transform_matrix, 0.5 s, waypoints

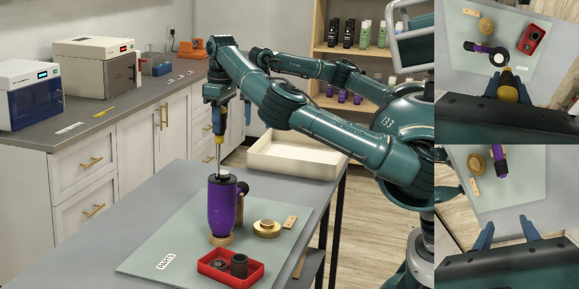R 501 -279 1111, 0 0 -100, 100 -8 0, 55. L 538 23 1184, 0 0 -100, 12 99 0, 29. Base. Camera 149 1352 1622, 27 -90 -33, -96 -29 2
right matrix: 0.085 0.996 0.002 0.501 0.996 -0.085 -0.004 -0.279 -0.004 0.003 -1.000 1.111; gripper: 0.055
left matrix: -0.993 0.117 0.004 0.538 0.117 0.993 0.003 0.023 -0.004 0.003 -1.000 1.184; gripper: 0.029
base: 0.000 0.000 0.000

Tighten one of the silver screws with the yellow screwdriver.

right matrix: 0.084 0.996 0.002 0.501 0.996 -0.084 -0.004 -0.279 -0.004 0.003 -1.000 1.111
left matrix: -0.531 -0.847 0.003 0.538 -0.847 0.531 -0.001 0.025 -0.001 -0.003 -1.000 1.184; gripper: 0.001
